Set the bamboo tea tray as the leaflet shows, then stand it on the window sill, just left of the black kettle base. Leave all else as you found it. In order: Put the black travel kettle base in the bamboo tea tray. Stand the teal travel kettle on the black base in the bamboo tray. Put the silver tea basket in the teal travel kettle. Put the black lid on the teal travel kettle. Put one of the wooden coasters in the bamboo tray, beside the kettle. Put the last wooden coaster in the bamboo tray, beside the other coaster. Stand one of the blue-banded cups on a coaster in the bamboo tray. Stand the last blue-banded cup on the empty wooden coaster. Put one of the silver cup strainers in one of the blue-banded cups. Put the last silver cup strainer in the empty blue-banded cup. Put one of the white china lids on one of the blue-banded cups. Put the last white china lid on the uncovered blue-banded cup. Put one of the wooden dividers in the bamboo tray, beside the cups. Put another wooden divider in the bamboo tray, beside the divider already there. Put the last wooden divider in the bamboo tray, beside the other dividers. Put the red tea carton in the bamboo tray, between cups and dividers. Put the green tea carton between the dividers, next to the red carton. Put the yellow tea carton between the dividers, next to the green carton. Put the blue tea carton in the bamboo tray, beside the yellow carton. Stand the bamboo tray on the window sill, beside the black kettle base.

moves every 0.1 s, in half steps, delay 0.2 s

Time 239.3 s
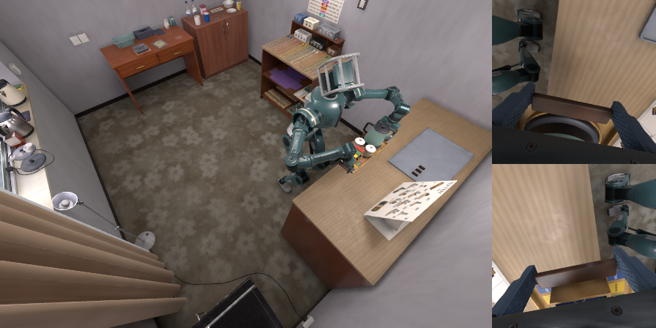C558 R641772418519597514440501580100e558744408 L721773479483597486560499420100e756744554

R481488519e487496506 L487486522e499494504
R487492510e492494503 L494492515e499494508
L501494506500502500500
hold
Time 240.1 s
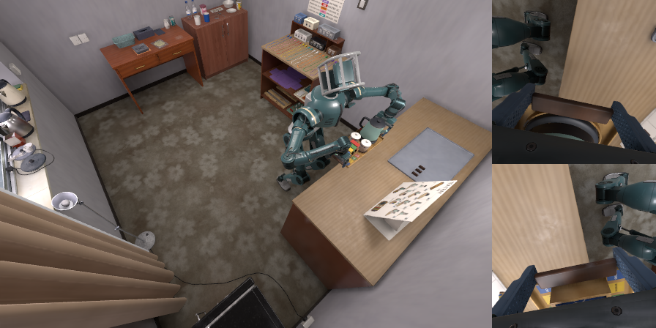C558 R636770424519597514440500580100e555743409 L717771484482597486560500420100e755742557

B478490488
B469486484
B460483481
B453481477
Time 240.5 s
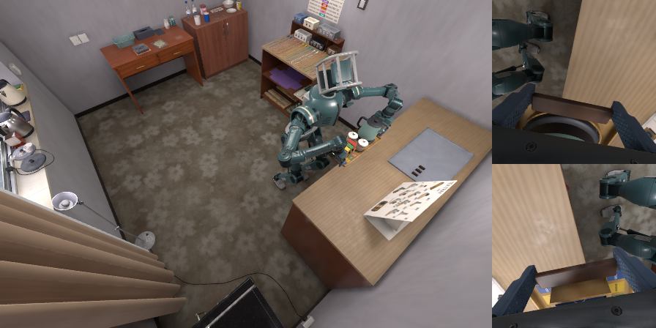C558 R627770428519597514442500582100e543743416 L710771486482597487558500419100e748742557

B448479474
B444477472
B440475470
B438474469
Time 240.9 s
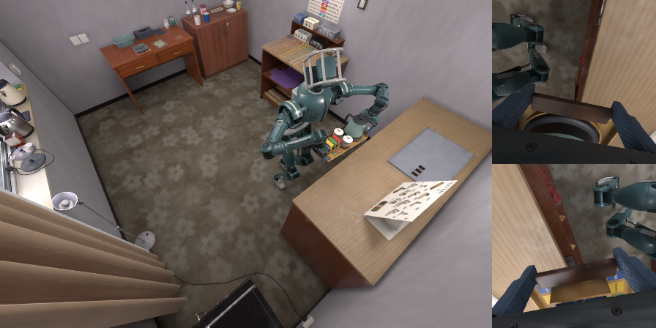C558 R601770440520597512449500586100e515743436 L687771492481597488552500415100e730742561

L503496504 B438474468
B438475469
B441476471
B446478473
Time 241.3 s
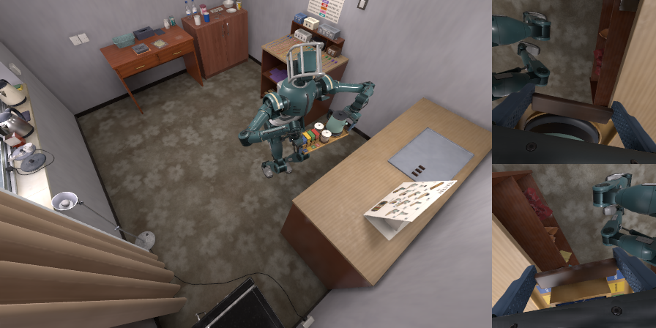C558 R568770458521597510457500590100e482743462 L659771502480597490543500410100e708742566

B452480475
B457482478
B464485482
B472488486
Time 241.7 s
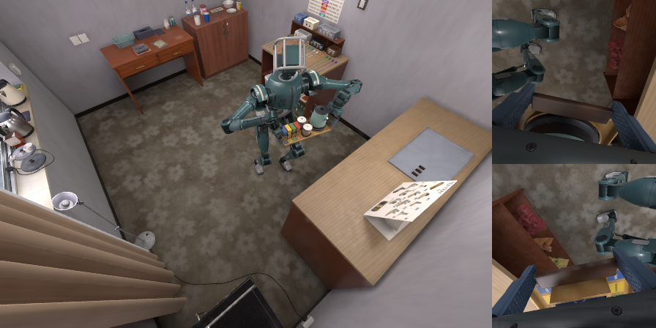C558 R541770477522597509464500593100e457743486 L636771513479597492536500407100e690742573

B482492491
B492496495
hold
B502498497
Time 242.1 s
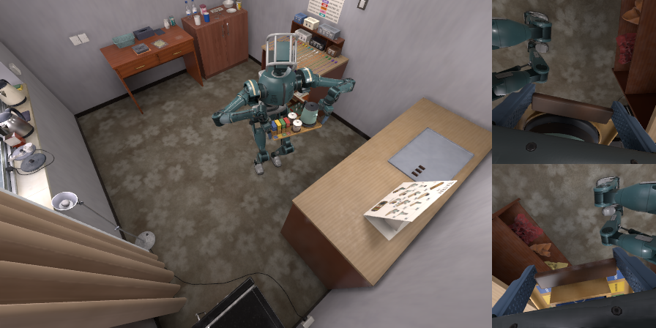C558 R529770486522597508468500595100e448743497 L625770519479597492532499405100e684742575

B503495493
B505491489
B506489486
B508486482
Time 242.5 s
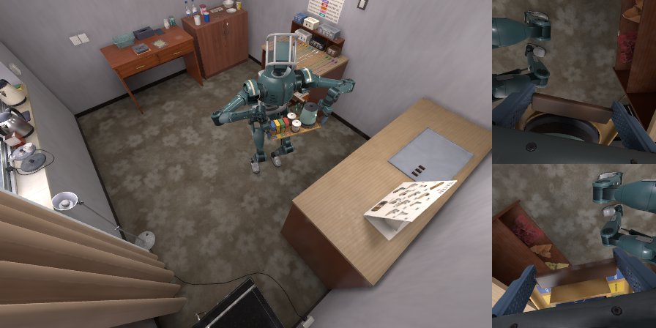C558 R527770485522597507469500595100e445743496 L623771516479597493531500405100e682742571

B509484479
B511482476
B512479473
B513477469
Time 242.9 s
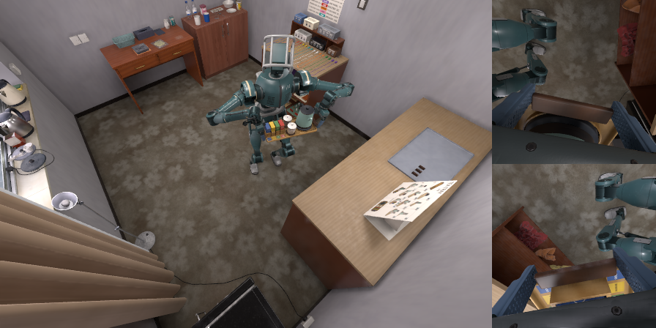C558 R516770481523597506475500597100e434743497 L614771506478597494526500403100e676742557

B514475466
B516473464
B517471462
B518469460
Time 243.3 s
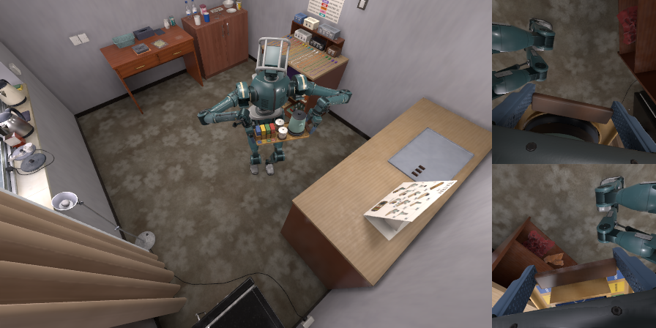C558 R498770476523597504485500599100e417743500 L598771492478597496516500401100e663742535

B519467457
B519466455
B520464453
B521463451
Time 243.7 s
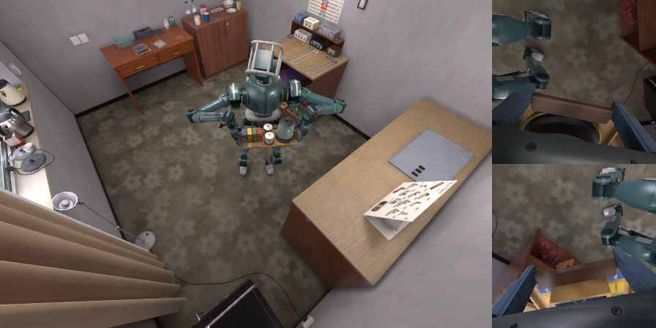C558 R474770471524597501497500600100e396743506 L575771474478597499503500400100e645742508

B522462449
B522461449
B522460448
B522460447
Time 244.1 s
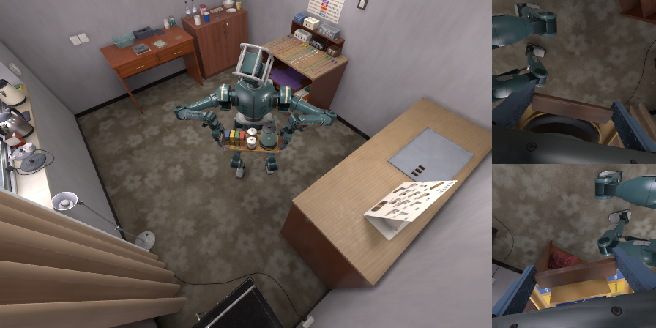C558 R445770470523597497512500599100e372743517 L545771458478597502488500401100e619742481

B523459446
B523459446
B523460447
B522460448
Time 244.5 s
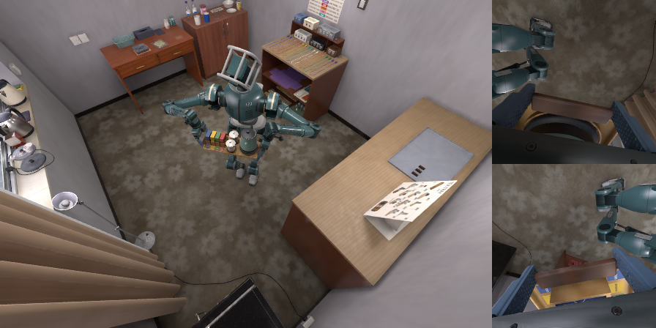C558 R413770474523597494528500596100e349743532 L510771446478597506472500404100e586742456

B522460448
B522460448
B522461449
B522462451
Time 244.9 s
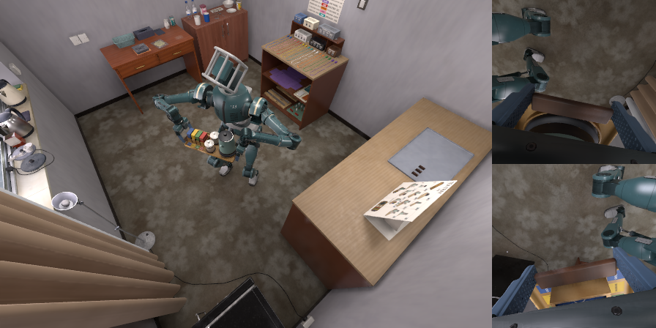C558 R383770484521597490543500590100e329743550 L474771440480597509457500410100e551742437

B521464452
B520465454
B519466455
B518467457
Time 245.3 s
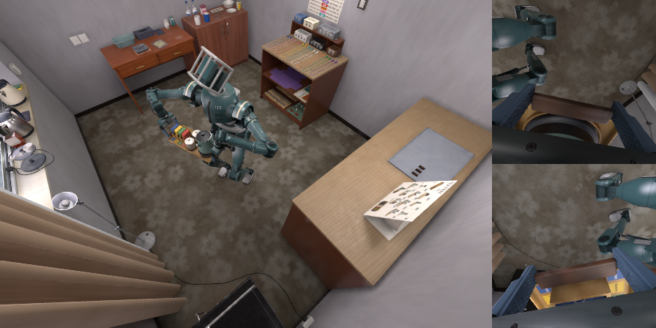C558 R356770496520597487556500583100e314743570 L440771439481597512444500417100e516742425

B517470460
B517472462
B516473465
B515475467
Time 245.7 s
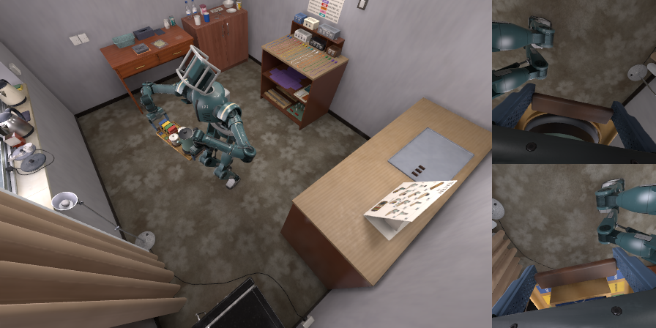C558 R335770510518597484567500575100e303743588 L411771443483597515434500425100e486742419

B513478470
B512480473
B510482477
B509485480
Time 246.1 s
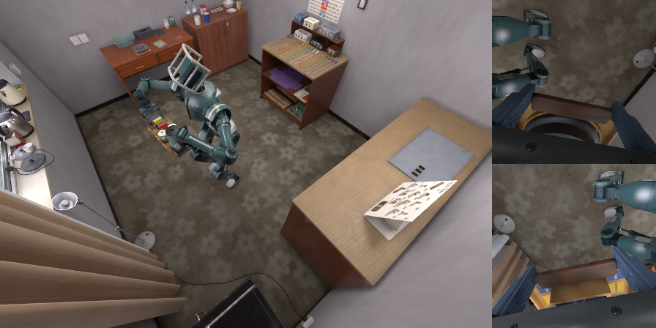C558 R321770522516597483574500568100e296743602 L389771448485597516427500432100e463742417

B508488483
B506490487
B504492490
B503495493
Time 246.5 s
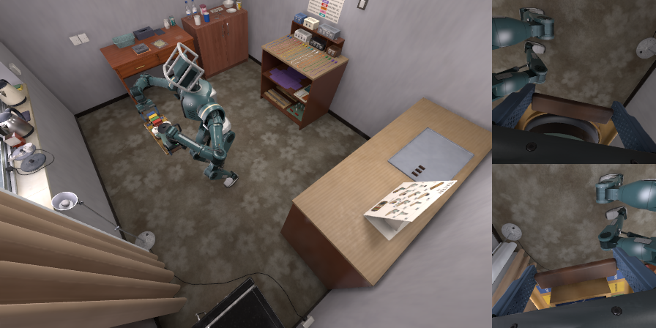C558 R313770530515597482577500563100e293743611 L376771452486597517423500436100e449742417

hold
B502499500
B506498501
B512495500
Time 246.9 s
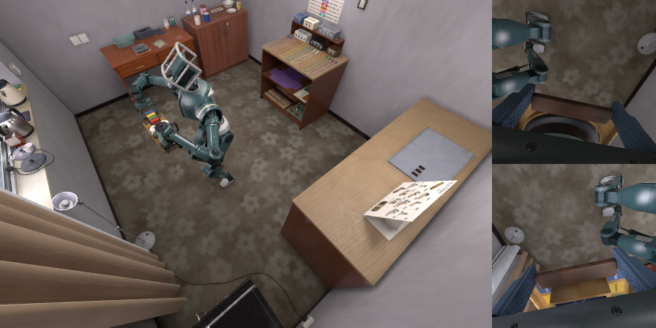C558 R310770533515597482579500562100e293743613 L373771453486597517422500438100e446742417

B518492499
B524490500
B529488500
B533486500
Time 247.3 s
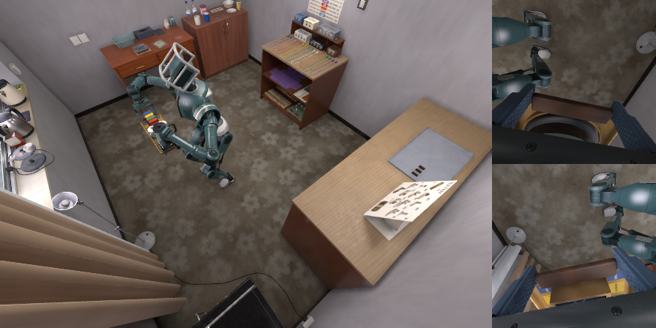C558 R304770531515597482579500562100e285743611 L367771452486597517422500438100e439742415

B537485500
B542483500
B546481499
B550479499
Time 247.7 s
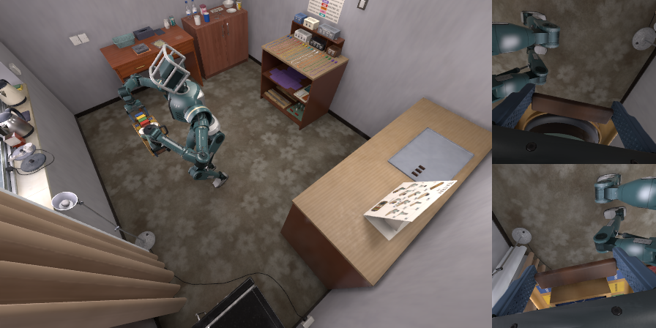C558 R289770526515597482578500562100e268743606 L351771447486597517422500438100e422742410

B554478500
B556477500
B559475500
B562474500
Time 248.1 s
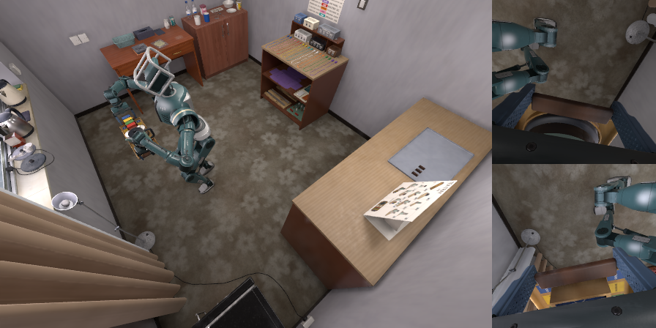C558 R265770520515597482579500562100e244743599 L327771441486597517422500438100e397742404

B564473500
B566473500
B566473500
B567472499
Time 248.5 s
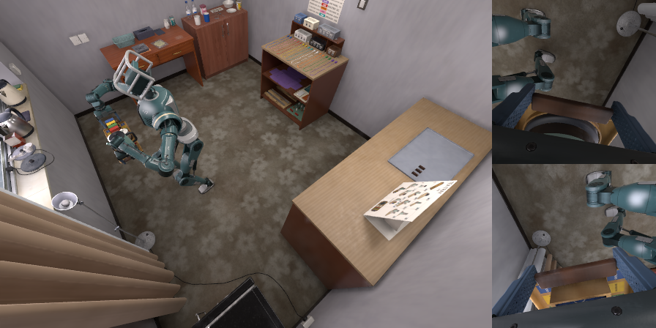C558 R236770512515597482579500562100e214743591 L298771433486597517422500438100e368742396

B567472499
B567472500
B566473500
B565473500
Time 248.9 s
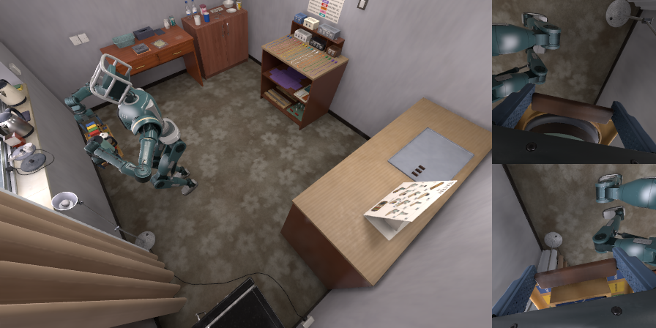C558 R205770504515597482579500562100e183743583 L267771425486597517422500438100e336742387

B564474500
B562474500
B560475499
B557476499
